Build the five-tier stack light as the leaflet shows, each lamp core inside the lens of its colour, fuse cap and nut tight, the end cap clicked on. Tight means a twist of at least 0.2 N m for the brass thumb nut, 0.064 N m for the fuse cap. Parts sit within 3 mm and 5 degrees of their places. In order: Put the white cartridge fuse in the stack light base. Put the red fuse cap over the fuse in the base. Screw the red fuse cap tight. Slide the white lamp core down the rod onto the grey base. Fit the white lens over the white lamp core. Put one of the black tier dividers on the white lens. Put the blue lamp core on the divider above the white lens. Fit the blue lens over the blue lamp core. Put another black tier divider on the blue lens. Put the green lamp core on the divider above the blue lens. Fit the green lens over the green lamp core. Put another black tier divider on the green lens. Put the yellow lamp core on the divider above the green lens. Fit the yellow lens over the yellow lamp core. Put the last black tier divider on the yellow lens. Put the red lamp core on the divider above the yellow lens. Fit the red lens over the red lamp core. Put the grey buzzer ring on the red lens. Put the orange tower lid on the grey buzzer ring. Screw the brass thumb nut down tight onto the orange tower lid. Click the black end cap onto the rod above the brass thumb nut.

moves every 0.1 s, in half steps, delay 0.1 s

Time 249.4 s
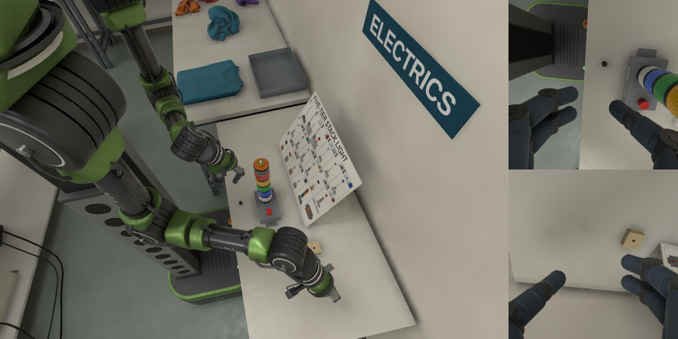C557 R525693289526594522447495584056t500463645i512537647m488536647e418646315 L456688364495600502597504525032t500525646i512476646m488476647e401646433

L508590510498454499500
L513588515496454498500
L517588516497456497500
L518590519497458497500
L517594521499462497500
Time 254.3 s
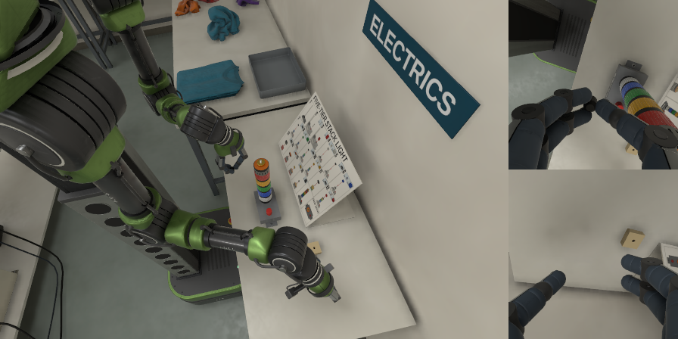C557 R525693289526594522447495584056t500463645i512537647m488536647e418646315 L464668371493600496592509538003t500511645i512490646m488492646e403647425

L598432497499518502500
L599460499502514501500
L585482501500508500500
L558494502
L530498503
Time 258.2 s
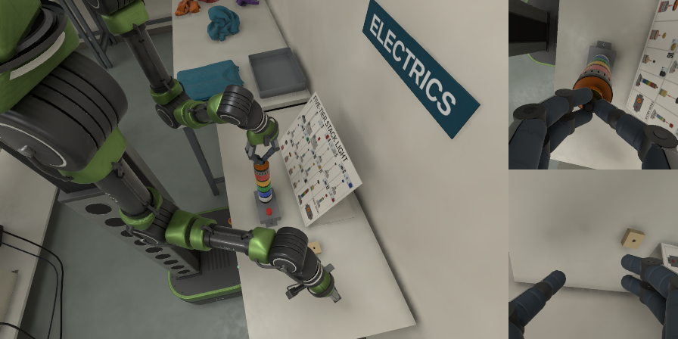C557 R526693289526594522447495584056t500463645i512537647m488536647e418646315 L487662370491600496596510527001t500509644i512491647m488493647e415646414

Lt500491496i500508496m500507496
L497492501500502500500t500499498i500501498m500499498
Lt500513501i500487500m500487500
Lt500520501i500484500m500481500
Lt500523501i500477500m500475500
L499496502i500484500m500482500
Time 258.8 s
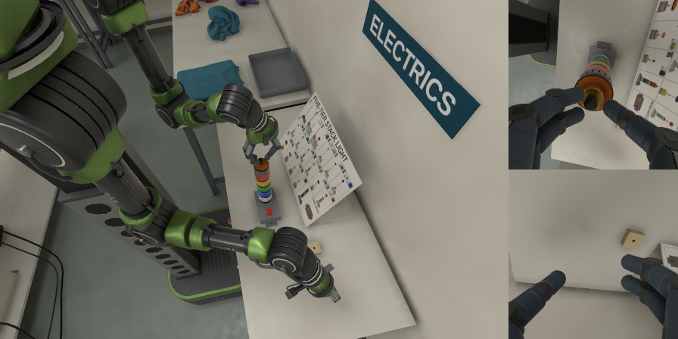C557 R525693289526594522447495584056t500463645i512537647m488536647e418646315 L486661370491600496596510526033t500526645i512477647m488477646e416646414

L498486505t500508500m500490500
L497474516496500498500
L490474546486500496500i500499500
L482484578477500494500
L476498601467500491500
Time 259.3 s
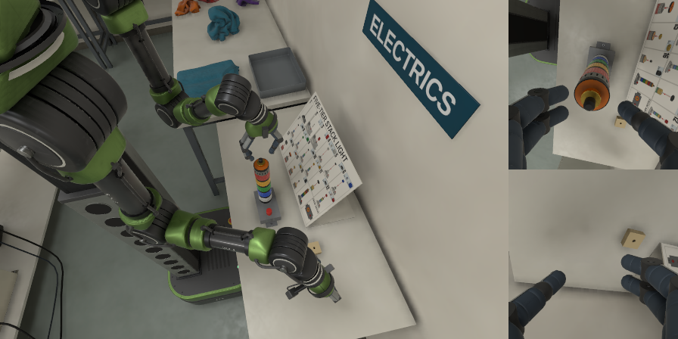C557 R526693289526594523447495584056t500463645i512537647m488536647e418646315 L486658376492599490596510526050t500534645i512467647m488467646e412647417

L474508609461498489500
L475514607459498488500
L477514599464498488500
L480510581474498490500
L486506560485498493500
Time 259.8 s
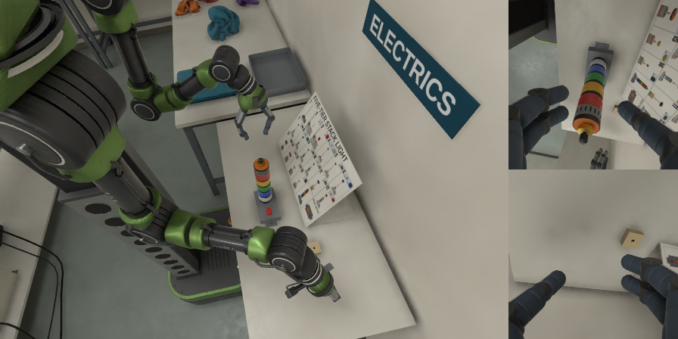C557 R525693290526594522447495584056t500463645i512537647m488536647e418646315 L481660398500593463597510524050t500534645i512467647m488467646e388645423

L491502535
hold
hold
L499500502500500500500
hold
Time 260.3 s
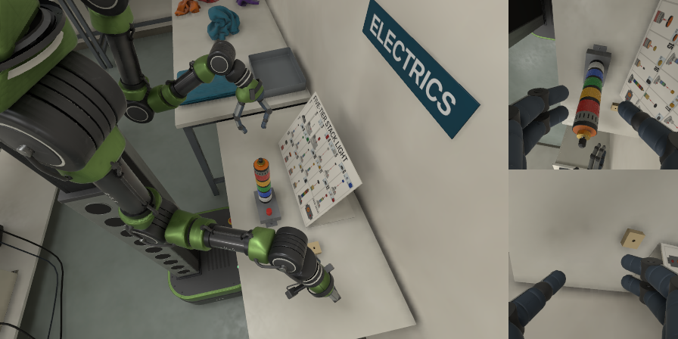C557 R525693289526594522447495584056t500463645i512537647m488536647e418646315 L480660402501592461597509524050t500534645i512467647m488467646e385644421

hold
hold
hold
hold
hold
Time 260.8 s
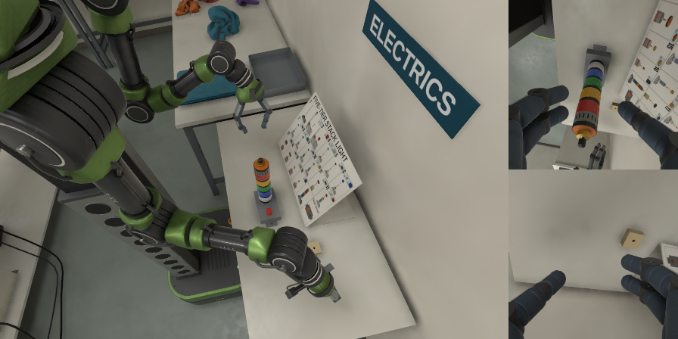C557 R525693289526594522447495584056t500463645i512537647m488536647e418646315 L480660402501592461597509524050t500534645i512467647m488467646e385644421

hold
hold
hold
hold
hold
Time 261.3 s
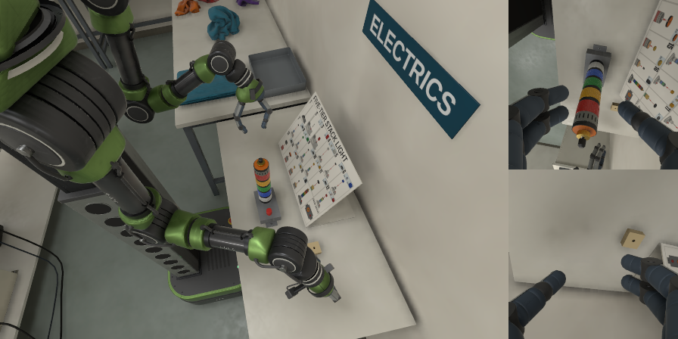C557 R525693289526594522447495584056t500463645i512537647m488536647e418646315 L480660402501592461597509524050t500534645i512467647m488467646e385644421

done
